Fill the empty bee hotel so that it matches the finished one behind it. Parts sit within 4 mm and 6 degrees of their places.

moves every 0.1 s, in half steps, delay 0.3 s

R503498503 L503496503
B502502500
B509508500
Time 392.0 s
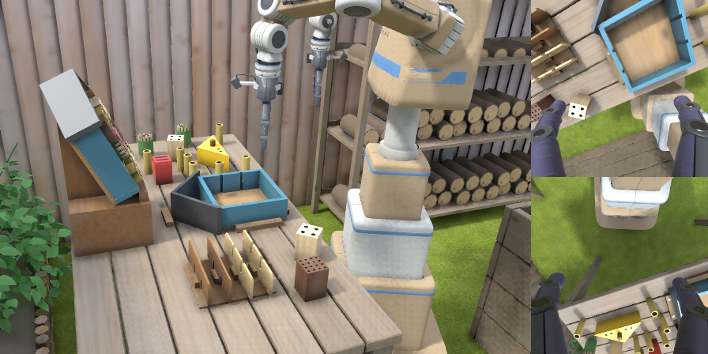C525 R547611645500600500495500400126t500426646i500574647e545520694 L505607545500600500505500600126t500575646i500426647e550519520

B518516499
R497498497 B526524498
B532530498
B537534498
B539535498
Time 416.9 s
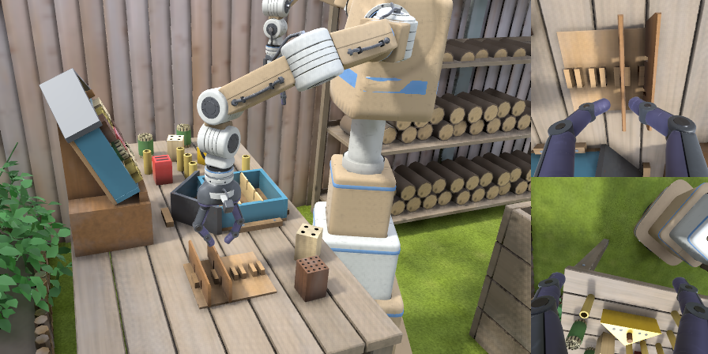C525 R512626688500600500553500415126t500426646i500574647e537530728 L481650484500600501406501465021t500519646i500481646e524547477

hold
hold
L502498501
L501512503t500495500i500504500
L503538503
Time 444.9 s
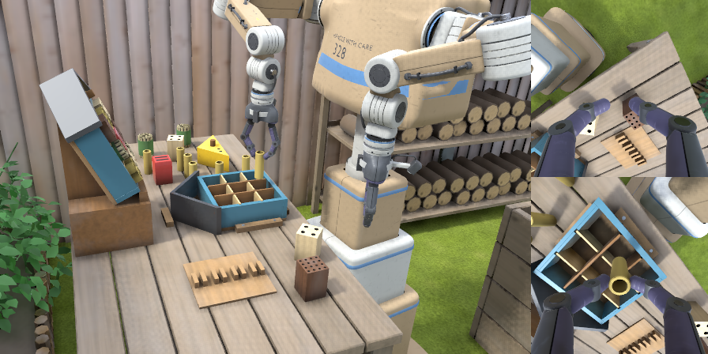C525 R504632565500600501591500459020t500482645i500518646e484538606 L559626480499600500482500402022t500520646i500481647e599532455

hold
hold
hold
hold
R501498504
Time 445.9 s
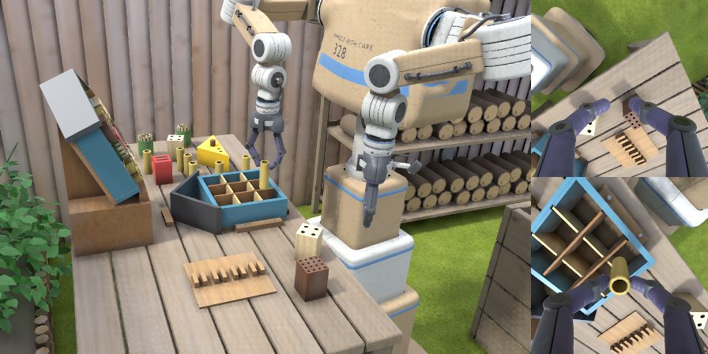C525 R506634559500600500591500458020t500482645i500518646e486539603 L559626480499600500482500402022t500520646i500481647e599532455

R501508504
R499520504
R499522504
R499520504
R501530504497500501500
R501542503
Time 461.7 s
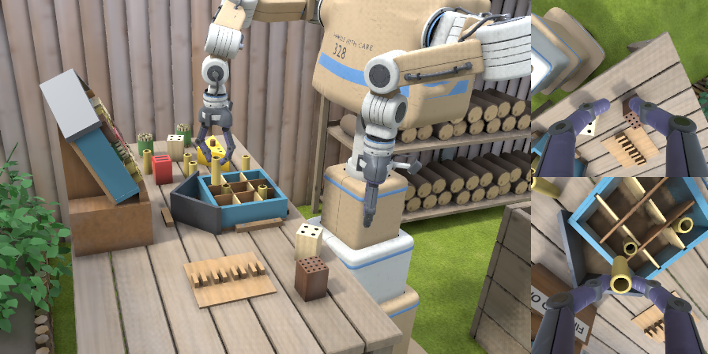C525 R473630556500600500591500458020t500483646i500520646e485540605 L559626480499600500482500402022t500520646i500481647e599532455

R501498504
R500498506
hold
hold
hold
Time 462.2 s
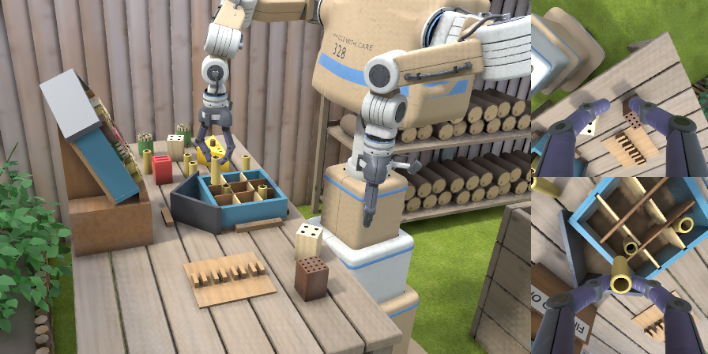C525 R473630556500600500591500458020t500483646i500520646e485540605 L559626480499600500482500402022t500520646i500481647e599532455

R500512506499500497500
R500526506
R502530507499500497500
R504526506
R504524506
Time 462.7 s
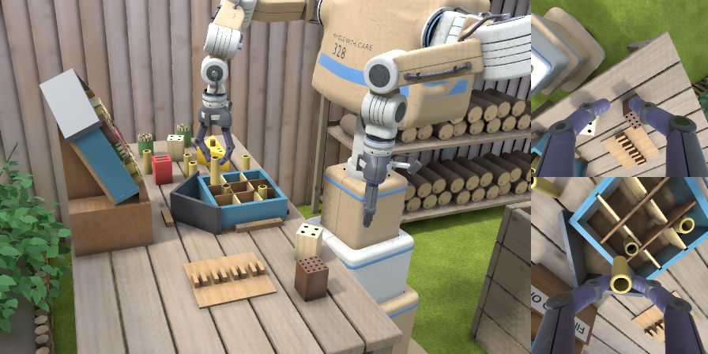C525 R472632556501600500591499458020t500483646i500520646e484542605 L559626480499600500482500402022t500520646i500481647e599532455

R503522503
R501530503
R501542503
R501546504
R501544504
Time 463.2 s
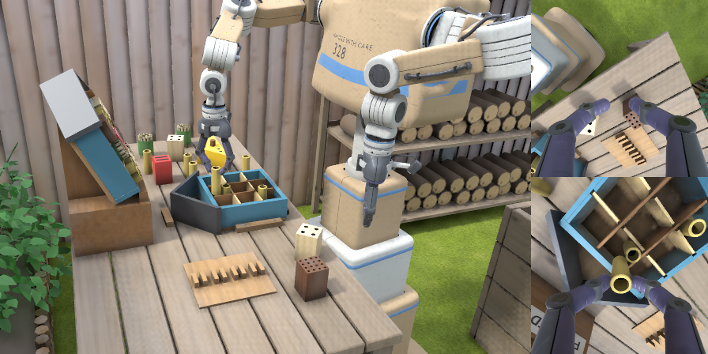C525 R473639556502600499591498458020t500483646i500520646e485547604 L559626480499600500482500402022t500520646i500481647e599532455

R502538505
R503528503
R501516503
hold
R502498505
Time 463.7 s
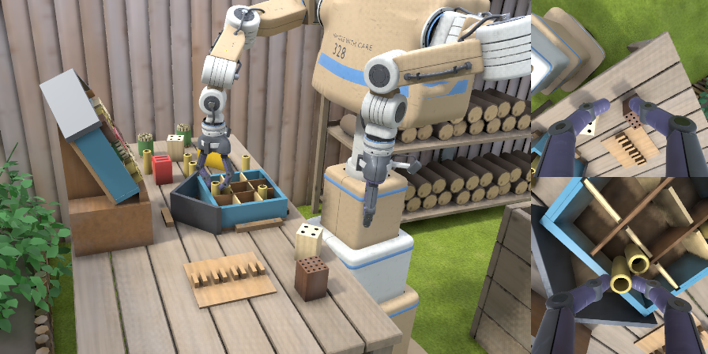C525 R472651556502600500591498458020t500483646i500520646e488555602 L559626480499600500482500402022t500520646i500481647e599532455

hold
hold
Rt500508497i500487495
Rt500503499i500495499
Rt500499500i500501500
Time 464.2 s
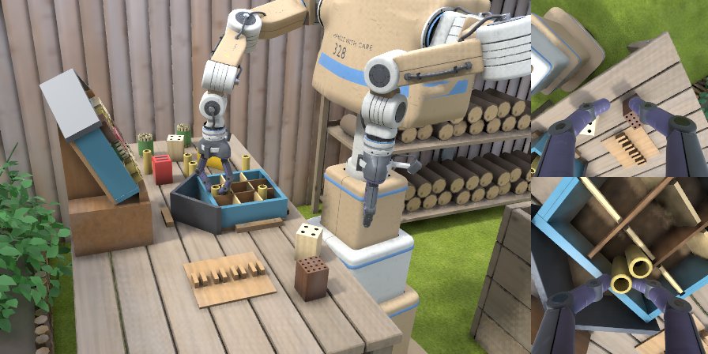C525 R472652556501600499591499458020t500484646i500520646e488555602 L559626480499600500482500402022t500520646i500481647e599532455

R502492505t500497500i500503500
R499472508t500495500i500504500
R494452517t500481500i500516500
R481454546t500484500i500512500
R468470578
R460486596
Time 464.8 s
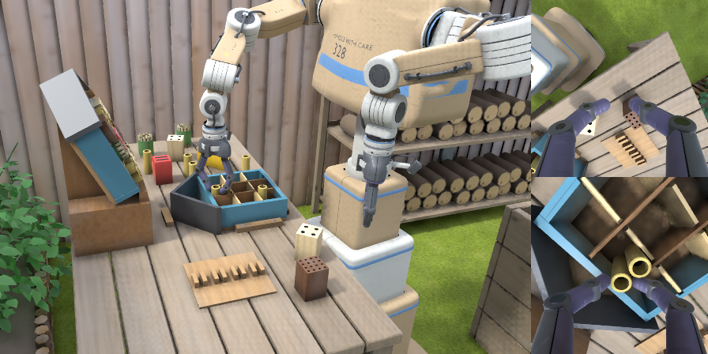C525 R472649557501600499591499458029t500479646i500524647e486552604 L559626480499600500482500402022t500520646i500481647e599532455

R456494599502500501500e463484576
R456498599e470488574
R459500598e474492574
R458504595e480494569
R460510588
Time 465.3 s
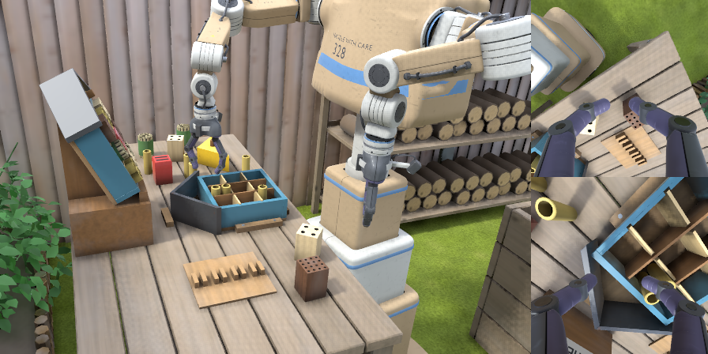C525 R463644577500600500591499458054t500464646i500535647e474547625 L559626480499600500482500402022t500520646i500481647e600532455

R471520570
R480526550
R490518528
hold
hold
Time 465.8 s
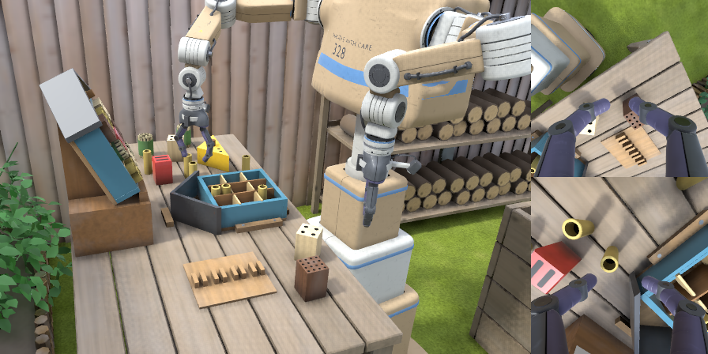C525 R453648598501600500591499458054t500464646i500535647e471547640 L559626480499600500482500402022t500520646i500481647e600532455

hold
hold
hold
R500498500
hold
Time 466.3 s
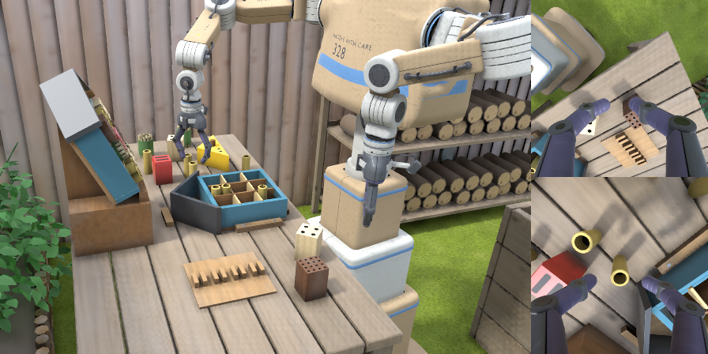C525 R452649600501600500591499458054t500464646i500535647e471548641 L559626480499600500482500402022t500520646i500481647e600532455

R502498501
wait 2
R504518501499500502500t500512500i500488500
R504534501
R504528501t500512500i500488500
R502510501t500512500i500488500
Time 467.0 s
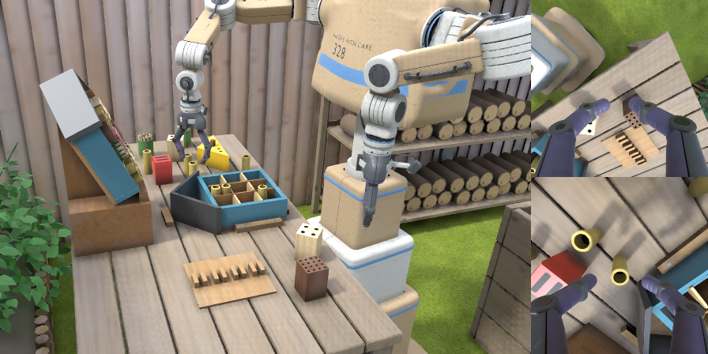C525 R452650600501600500591499458053t500465646i500535647e471549640 L559626480499600500482500402022t500520646i500481647e600532455

Rt500502499i500496499
Rt500506498i500490497
Rt500509496i500485494
R501492503t500511496i500485494
R504464501i500486495
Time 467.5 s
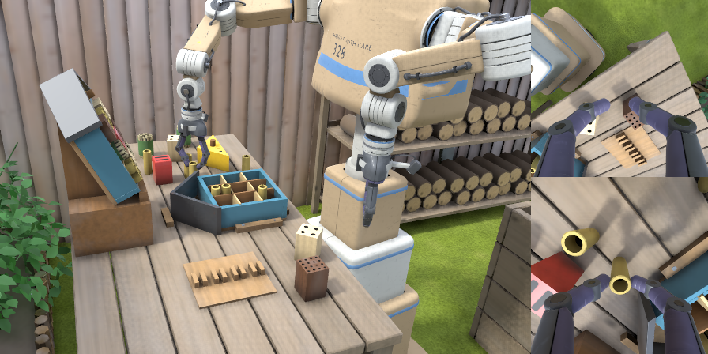C525 R452655600500600500591500458024t500480646i500520647e471551639 L559626480499600500482500402022t500520646i500481647e600532455

R510432497
R526410488t500510497
R543404475
R564422463
R578444453e507466462
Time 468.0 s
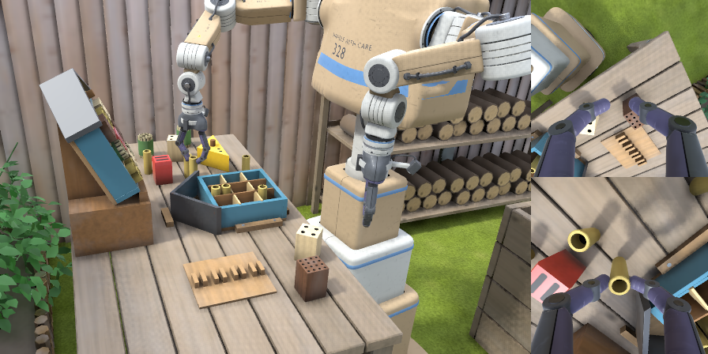C525 R453646599500600500591500458020t500481645i500518646e471544642 L559626480499600500482500402022t500520646i500481647e600532455

R591464445
R597480443
R597492443
R597498443e524492419
R597500443e530490415
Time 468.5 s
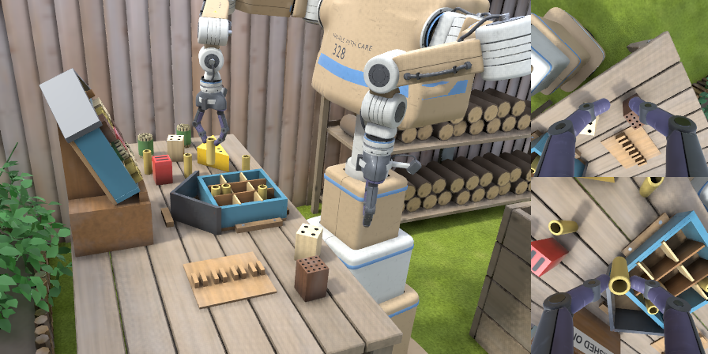C525 R472630587499600500591501458020t500482645i500518646e472537634 L559626480499600500482500402022t500520646i500481647e600532455

R597498443500500500500
R595496442
R593498446
R582498453e543502432
R564498463e543488443
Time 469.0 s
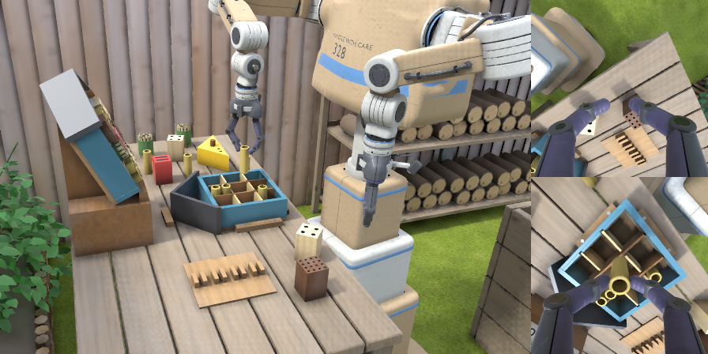C525 R496630572499600500591501458020t500482645i500518646e480536613 L559626480499600500482500402022t500520646i500481647e599532455

R535498480e526486469
hold
hold
R501496504
R501500503
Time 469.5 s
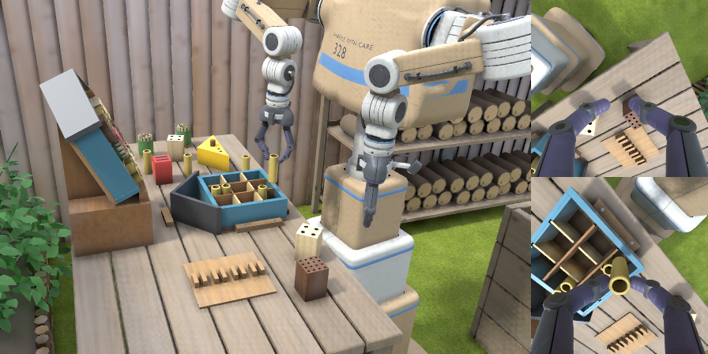C525 R512630561499600500591501458020t500482645i500518646e488535601 L559626480499600500482500402022t500520646i500481647e599532455

R501512503498498499500
R499524504
R496528505
R495526502498500499500
R497522501
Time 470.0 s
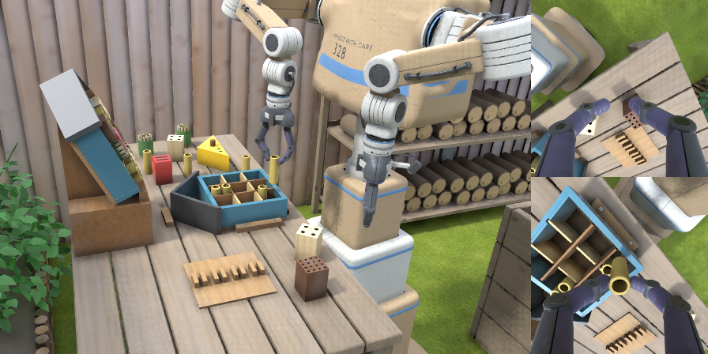C525 R512632562500600500591500459020t500482645i500518646e487537602 L559626480499600500482500402022t500520646i500481647e599532455

R501522503
R501532503
R503542503
R501546503
R501546504
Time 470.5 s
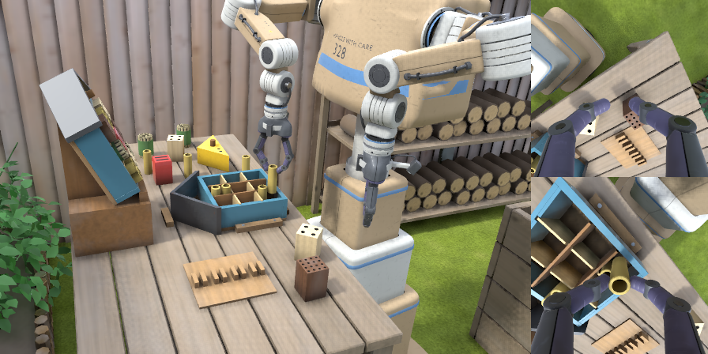C525 R511639561500600499591499459020t500482645i500518646e487543601 L559626480499600500482500402022t500520646i500481647e599532455

R501538503
R501528504
R501514503
R501504503
hold
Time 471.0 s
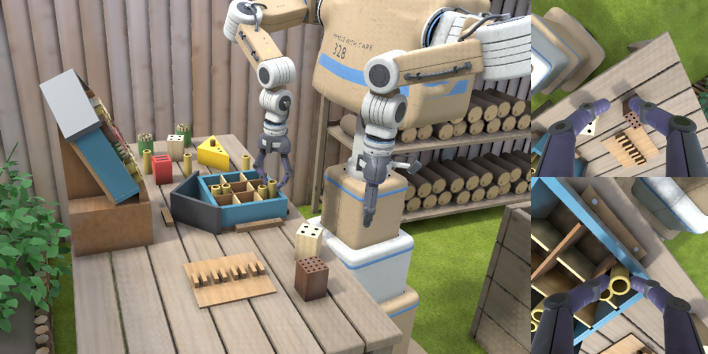C525 R511651562500600499591499459020t500482645i500518646e489551600 L559626480499600500482500402022t500520646i500481647e599532455

hold
Rt500505498i500493498
Rt500499500i500499500
R501496503t500498500i500502500
Rt500496500i500504500
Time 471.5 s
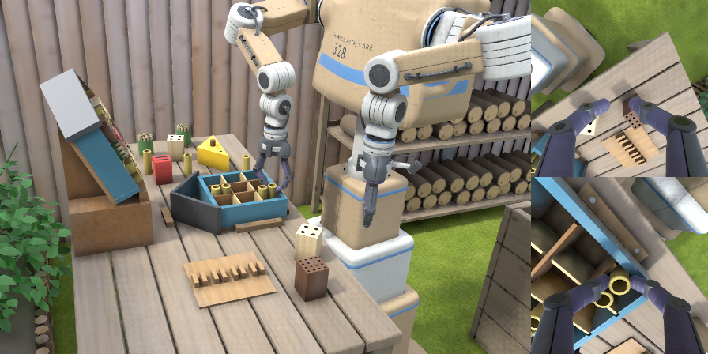C525 R512652562500600499591500459020t500482645i500519646e489551600 L559626480499600500482500402022t500520646i500481647e599532455

Rt500490500i500511500
Rt500485500i500515500
Rt500489500i500512500
hold
Ri500502500
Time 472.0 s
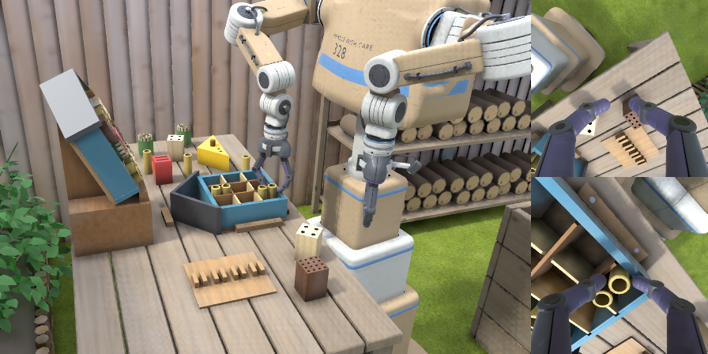C525 R512652561500600499591499459042t500470646i500529646e489551600 L559626480499600500482500402022t500520646i500481647e599532455

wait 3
R499488510500498500500
R495468521500496500500
R487460544500490500500e473460529
R476462568500482500500
R469474587502476501500
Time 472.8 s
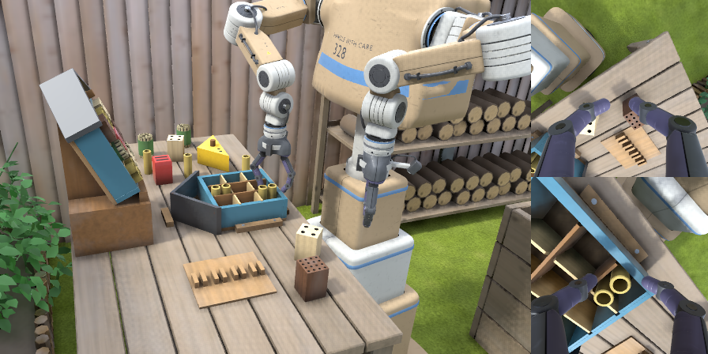C525 R511650563500600499592500460053t500465646i500535646e487549602 L559626480499600500482500402022t500520646i500481647e599532455

R467484594503474499500
R468492597503474499500
R468496597500474500500
R468498597500474500500
R469498595502476501500
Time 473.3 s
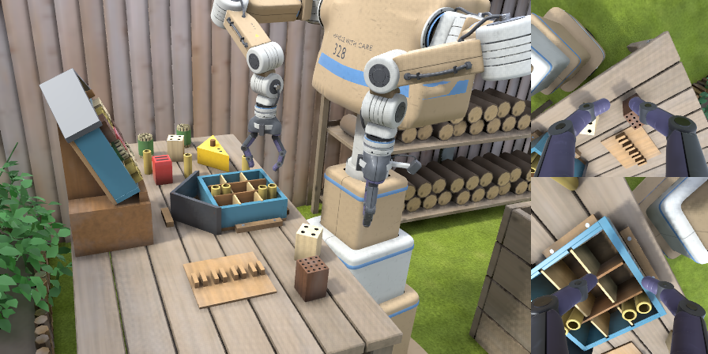C525 R503644584500600500598500479053t500465646i500535646e477542618 L559626480499600500482500402022t500520646i500481647e599532455

R467502592502476501500e479506596
R469508589502476501500e486524605
R474516580502480501500e492532599
R481524559500484500500
R489522536500490500500
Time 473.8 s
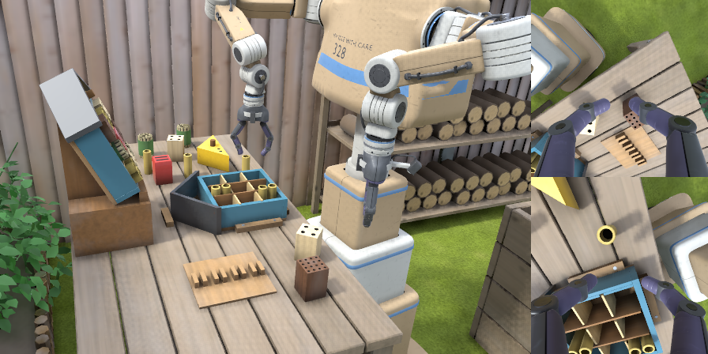C525 R495645608500600500600500501053t500465646i500535646e470543644 L559626480499600500482500402022t500520646i500481647e600532455

R497512516
hold
hold
hold
R500518500t500511500i500488500e503524497
